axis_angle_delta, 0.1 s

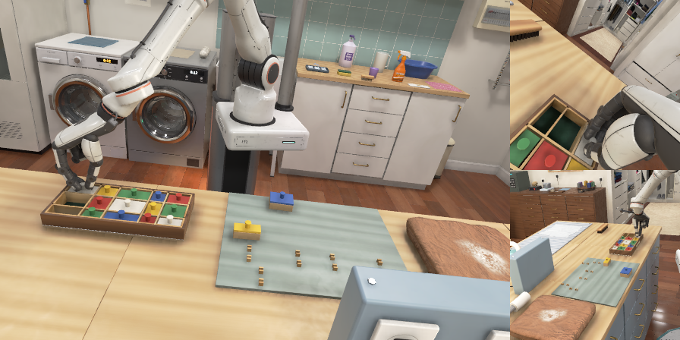R 401 -527 58, 2 3 -100, -22 -98 -3, 4, tips 21 54 177, 33 78 178, 8 80 178, -14 61 79, -31 59 72. Base. Camera 1259 -342 579, -84 26 -48, 23 96 12

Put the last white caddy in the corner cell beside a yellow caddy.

position: 0.0 0.0 0.0; rotation: 0.77 -0.42 -0.48 0.1; gripper: 0.0; thumb: 0.0 0.2 -0.1; index: 0.0 0.0 0.0; middle: 0.0 -0.1 -0.1; ring: 0.0 0.0 0.0; little: 0.1 0.0 0.1
base: 0.0 0.0 0.0
